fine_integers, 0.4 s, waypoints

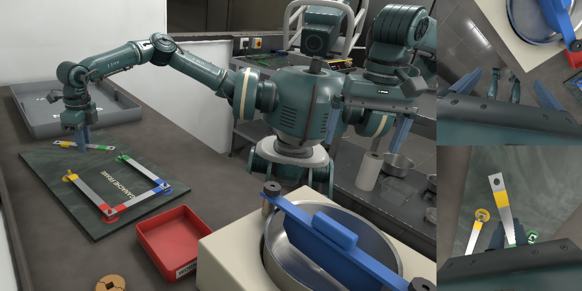R 377 -639 76, 0 0 -100, -99 -11 0, 19. L 492 52 262, 0 0 -100, 0 -100 0, 110. Base. Camera 1045 -137 498, -88 -14 -46, -20 98 7
37674,-63886,7588,-23424,20933,-39,1928,49207,5212,26231,31414,4,-3,11000,0,0,0

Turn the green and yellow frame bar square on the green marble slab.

38097,-61289,7549,-28868,12407,-69,7,49214,5206,26237,31414,1,1,11000,-18,6,-2
